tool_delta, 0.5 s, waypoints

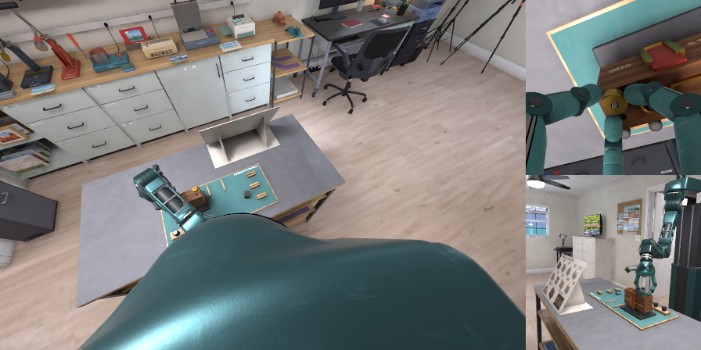R -425 722 288, 0 100 0, 91 0 -42, 27, tips 0 -22 152, 18 10 152, -20 12 152. Base. Camera 858, 0 87 50, 100 0 0

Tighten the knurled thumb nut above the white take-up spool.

R501500501500500464499t500501500i499499500m501500500 B500500500
